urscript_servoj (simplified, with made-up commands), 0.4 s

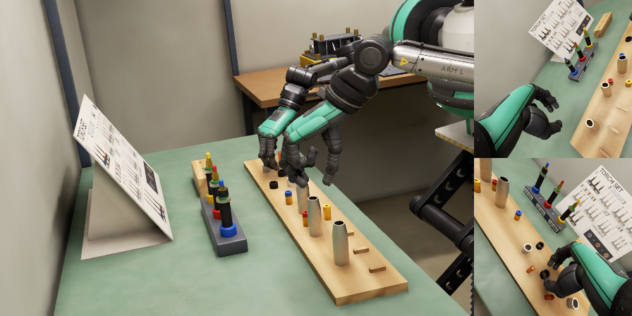R joints 40 68 -43 127 54 -62 30, 457 -201 36, 0 0 -100, 92 38 0, 26, tips 15 26 124, 23 67 126, 6 67 125, -10 40 66, -22 39 60. L joints 86 73 -66 106 89 -67 2, 522 287 180, 0 0 -100, -87 50 0, 23, tips 15 -27 124, 24 -66 126, 7 -65 126, -10 -40 66, -21 -39 59. Torso joints 253. Base. Camera 774 1106 519, -15 -93 -32, -97 20 -12
right: servoj([0.6999, 1.1933, -0.7476, 2.2084, 0.9347, -1.0816, 0.5322])
right: rq_move(186)
right: set_thumb([0.015, 0.026, 0.124])
right: set_index([0.023, 0.067, 0.126])
right: set_middle([0.006, 0.067, 0.125])
right: set_ring([-0.010, 0.040, 0.066])
right: set_little([-0.022, 0.039, 0.060])
left: servoj([1.4952, 1.2817, -1.1514, 1.8435, 1.5614, -1.1718, 0.0316])
left: rq_move(193)
left: set_thumb([0.015, -0.027, 0.124])
left: set_index([0.024, -0.066, 0.126])
left: set_middle([0.007, -0.065, 0.126])
left: set_ring([-0.010, -0.040, 0.066])
left: set_little([-0.021, -0.039, 0.059])
set_torso([0.253])
set_base([0.000, 0.000, 0.0000])

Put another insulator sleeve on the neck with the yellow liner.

right: servoj([0.6641, 1.1788, -0.7706, 2.1874, 0.8833, -1.0418, 0.5372])
right: rq_move(208)
right: set_thumb([0.015, 0.031, 0.124])
right: set_index([0.023, 0.061, 0.126])
right: set_middle([0.006, 0.062, 0.126])
right: set_little([-0.021, 0.039, 0.060])
left: set_little([-0.021, -0.040, 0.058])
